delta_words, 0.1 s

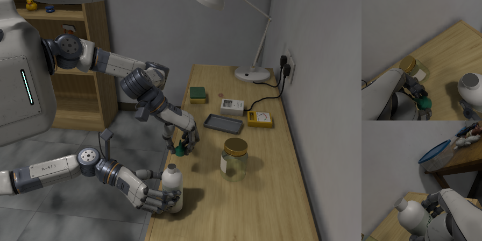R -23 567 565, 92 29 27, 28 0 -96, 46, tips 15 16 124, 21 76 125, 4 77 125, -13 76 121, -28 73 109. L -1 527 663, 1 100 0, -100 1 -4, 20, tips 15 -27 124, 21 -62 126, 4 -63 125, -12 -55 122, -28 -57 109. Camera 642, 0 55 84, 100 0 0

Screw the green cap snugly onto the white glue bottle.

R right 0 tipaway 0 close 15t501520496i500488498m500493498r500497500l500500500 L left 2 up 13 near 9 ccw 5 close 15t503480494i499513496m500507497r500500500l500500500
